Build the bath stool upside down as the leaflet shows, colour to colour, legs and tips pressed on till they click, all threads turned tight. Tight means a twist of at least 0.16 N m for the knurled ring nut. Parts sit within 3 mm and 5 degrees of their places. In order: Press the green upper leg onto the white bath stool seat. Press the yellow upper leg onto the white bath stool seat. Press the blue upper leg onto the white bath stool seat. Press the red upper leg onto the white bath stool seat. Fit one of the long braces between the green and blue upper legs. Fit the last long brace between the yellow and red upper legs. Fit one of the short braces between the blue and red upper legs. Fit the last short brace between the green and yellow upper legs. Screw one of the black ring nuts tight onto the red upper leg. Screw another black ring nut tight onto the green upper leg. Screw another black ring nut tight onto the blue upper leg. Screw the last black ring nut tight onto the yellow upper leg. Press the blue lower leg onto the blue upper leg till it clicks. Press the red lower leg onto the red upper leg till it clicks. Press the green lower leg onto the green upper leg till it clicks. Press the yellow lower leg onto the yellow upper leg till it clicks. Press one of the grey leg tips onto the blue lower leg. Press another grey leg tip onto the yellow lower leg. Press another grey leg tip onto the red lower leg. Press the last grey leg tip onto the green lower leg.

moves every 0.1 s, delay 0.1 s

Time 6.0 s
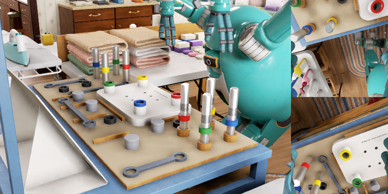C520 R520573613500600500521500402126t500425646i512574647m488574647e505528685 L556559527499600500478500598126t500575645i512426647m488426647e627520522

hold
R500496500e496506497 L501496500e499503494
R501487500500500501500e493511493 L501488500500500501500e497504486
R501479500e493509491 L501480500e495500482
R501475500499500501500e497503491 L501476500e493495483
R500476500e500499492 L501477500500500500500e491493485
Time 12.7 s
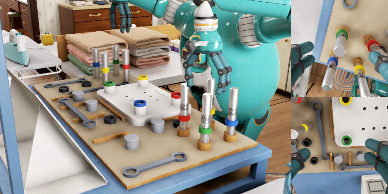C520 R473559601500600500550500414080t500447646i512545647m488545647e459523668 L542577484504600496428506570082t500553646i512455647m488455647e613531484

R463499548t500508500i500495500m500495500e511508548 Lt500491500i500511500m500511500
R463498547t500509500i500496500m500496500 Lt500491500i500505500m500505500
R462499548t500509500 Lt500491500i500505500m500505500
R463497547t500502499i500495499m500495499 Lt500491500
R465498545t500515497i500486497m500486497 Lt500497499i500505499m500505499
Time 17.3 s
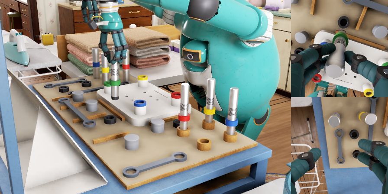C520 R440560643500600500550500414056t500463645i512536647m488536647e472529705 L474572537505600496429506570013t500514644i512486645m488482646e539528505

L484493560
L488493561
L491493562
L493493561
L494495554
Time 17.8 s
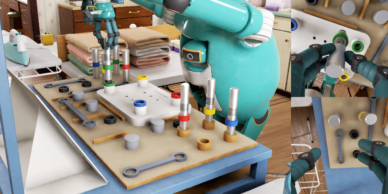C520 R440560643500600500550500414056t500463645i512536647m488536647e472529705 L467568570505600495429507570013t500514644i512486645m488482646e525525527

L496498544
L498508526
L499516511
L499513502501500500500
hold
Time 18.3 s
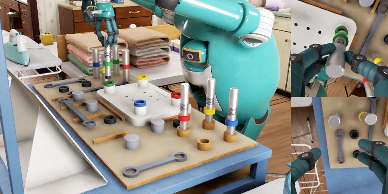C520 R440560643500600500550500414056t500463645i512536647m488536647e472529705 L465571586505600495429506570013t500514644i512486645m488482646e520526542

Lt500472484i500522490m500529486
Lt500477488i500517492m500524489
L500501499t500477489i500517493
L500506499500500499500
L501511499499500497500
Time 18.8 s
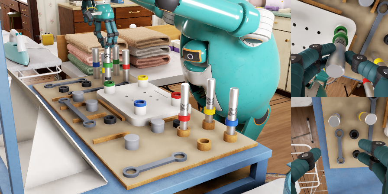C520 R440560643500600500550500414056t500463645i512536647m488536647e472529705 L465572586504600496429506570014t500515644i512486645m488482646e519527541

L501514499
L500515500
L500519500
L501523500
L500521500
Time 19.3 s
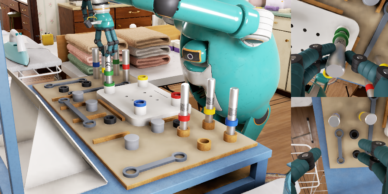C520 R440560643500600500550500414056t500463645i512536647m488536647e472529705 L465581585507600495429508570014t500515644i512486645m488482646e518531541

L500516500
L500514500
R499501500 L501518499t500473486i500520491m500527488
L500519499t500469481i500523489
L499516499t500466478i500525487m500530486
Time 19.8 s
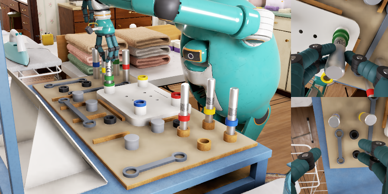C520 R440560643500600500550500414056t500463645i512536647m488536647e472529705 L465585586506600496429507570013t500514643i512486644m488482645e518534539

L500507499
L500498499
L500497499t500467479
L500497499
Lt500469481i500524488m500529487
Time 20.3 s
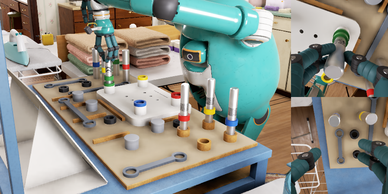C520 R440561643500600500550500414056t500463645i512536647m488536647e471529705 L465585585507600495429509570013t500513643i512486645m488481646e518534540

Lt500469480
Lt500474485i500520491m500524490
L500499500t500491496i500507497m500509497
L500500500t500501500i500499500m500499500
Lt500502500i500498500m500498500
L500501500t500502500i500497500m500497500
Lt500503500i500496500m500497500
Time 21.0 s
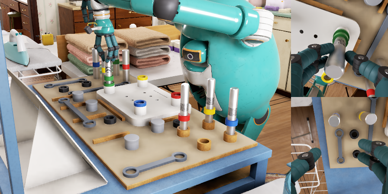C520 R440560643500600500550500414056t500463645i512536647m488536647e472529705 L465585585507600495429508570018t500517644i512484645m488479646e518534540

L501498500t500515501i500485501m500487500
L501485500t500515501i500484501
L500471500t500512501i500489501m500493500
L503460497500499500500t500505501
L510457492e509474496
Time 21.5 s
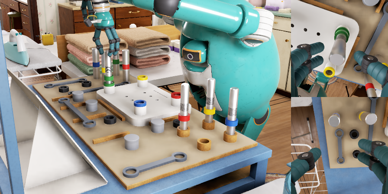C520 R440560643500600500550500414056t500463645i512536647m488536647e472529705 L465576585507600495429508570047t500532645i512469646m488467646e518530541

L523469481500498500500
L536485470500497500500
L545495463501496500500
L549500461500496500500
L550502460500495500500
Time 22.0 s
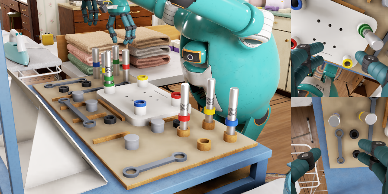C520 R440560643500600500550500414056t500463645i512536647m488536647e471530705 L483565571506600496425507566048t500533645i512469646m488468646e528521524

L551502460500495500500
L551502460500496499500e545500454
L551501460500496499500e549498460
L551501459500495500500
L551503459500495499500
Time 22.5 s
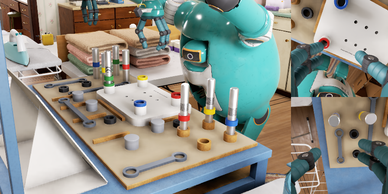C520 R440560643500600500550500414056t500463645i512536647m488536647e472529705 L514566548505600496419506558048t500533645i512469646m488468646e559521494

L551502459500496499500
L551502459500496500500
L551501460500496500500
L550501461500495499500
L543505466500496499500
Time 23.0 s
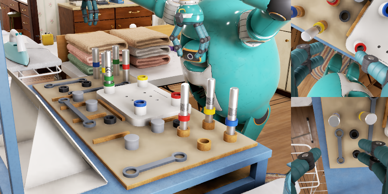C520 R440560643500600500550500414056t500463645i512536647m488536647e472529705 L539567528504600497415505552048t500533645i512469646m488468646e588524483

L534511473499497499500
L520519484
L507524494
L501517499500500500500
hold
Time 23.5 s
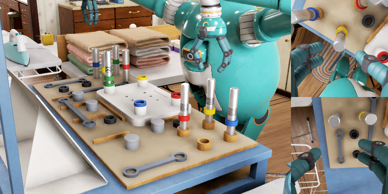C520 R440560643500600500550500414056t500463645i512536647m488536647e472529705 L551576519505600497413506549048t500533645i512469646m488468646e613528484

L500500500
hold
L500502500
L500515500
L501529499
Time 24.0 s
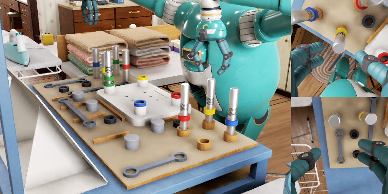C520 R440560643500600500550500414056t500463645i512536647m488536647e472529705 L551577519505600497413506549048t500533645i512469646m488468646e613528484

L501534499
L501532499
L501519500
L500506500
hold
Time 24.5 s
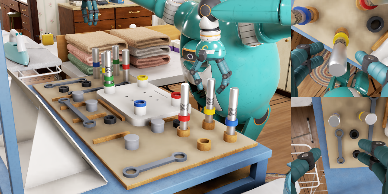C520 R440560643500600500550500414056t500463645i512536647m488536647e472529705 L552591519505600497413506549048t500533645i512469646m488468646e614531484

hold
L500500501t500496500i500504500m500504500
L499501502t500488500i500512500m500511500
Lt500488500m500511500
Lt500488500i500512500m500511500
Lt500495500i500507500m500511500
